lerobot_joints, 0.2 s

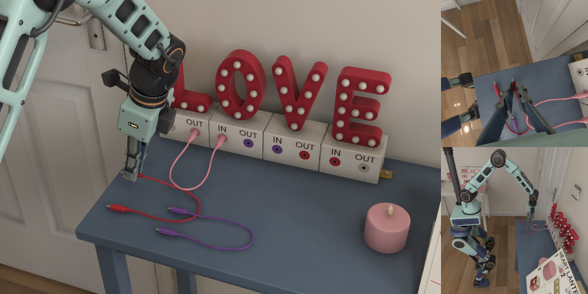R joints 19 38 9 102 16 42 -109, 534 -29 62, 5 28 -96, 99 -10 3, 11. Torso joints 336. Camera -287 -421 817, 75 20 -62, 24 -97 -3
{"j1.pos": 19.5, "j2.pos": 38.0, "j3.pos": 9.4, "j4.pos": 101.9, "j5.pos": 16.1, "j6.pos": 41.9, "j7.pos": -108.6, "grip.pos": 8, "t1.pos": 335.9}

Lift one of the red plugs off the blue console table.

{"j1.pos": 17.1, "j2.pos": 30.0, "j3.pos": 5.9, "j4.pos": 104.0, "j5.pos": 14.7, "j6.pos": 43.6, "j7.pos": -100.0, "grip.pos": 0, "t1.pos": 335.9}
